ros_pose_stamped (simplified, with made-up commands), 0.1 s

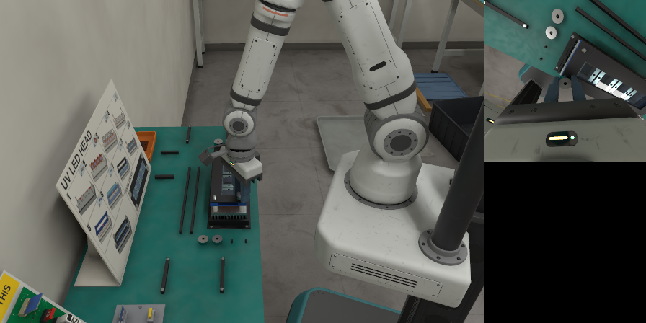R 373 90 898, 0 0 -100, 82 -57 0, 23. Base. Camera 86 811 1600, 29 -74 -61, -93 -36 -1
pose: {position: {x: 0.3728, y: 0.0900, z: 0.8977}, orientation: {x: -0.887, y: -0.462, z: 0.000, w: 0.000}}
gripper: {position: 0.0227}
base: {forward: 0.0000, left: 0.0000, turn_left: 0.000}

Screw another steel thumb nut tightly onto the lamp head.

pose: {position: {x: 0.3722, y: 0.0892, z: 0.8976}, orientation: {x: -0.878, y: -0.478, z: 0.000, w: 0.000}}
gripper: {position: 0.0000}
